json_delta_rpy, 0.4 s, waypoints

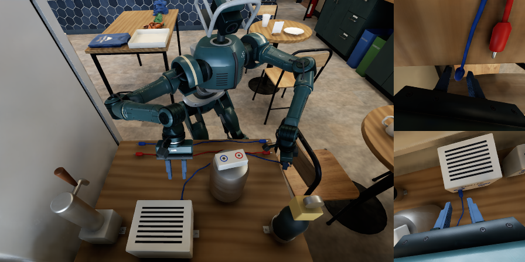R 416 -479 953, 34 -23 -91, -55 -83 1, 36. L 545 7 744, 19 15 -97, -62 78 0, 36. Base. Camera 703 -566 1487, -57 35 -74, 55 83 -4

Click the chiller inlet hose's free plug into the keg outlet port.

{"right": {"position": {"x": 0.1, "y": 0.1, "z": 0.0}, "rotation": {"roll": 0.0, "pitch": 0.1, "yaw": 0.0}}, "left": {"position": {"x": 0.1, "y": 0.1, "z": -0.6}, "rotation": {"roll": 0.0, "pitch": -0.1, "yaw": 0.0}, "grip": 0.00}}
